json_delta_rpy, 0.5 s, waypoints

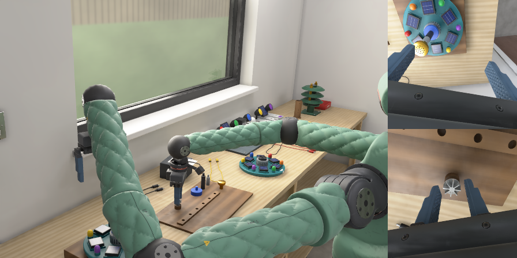R 703 340 52, 0 0 -100, -72 69 0, 37. L 546 715 310, 0 0 -100, 0 100 0, 110. Base. Camera -465 1154 804, 76 -57 -31, -59 -81 4

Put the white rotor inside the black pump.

{"right": {"position": {"x": 1.2, "y": -2.3, "z": 26.5}, "rotation": {"roll": -0.1, "pitch": 0.1, "yaw": 0.0}, "grip": 0.18}, "left": {"position": {"x": 0.3, "y": 0.0, "z": -0.2}}}
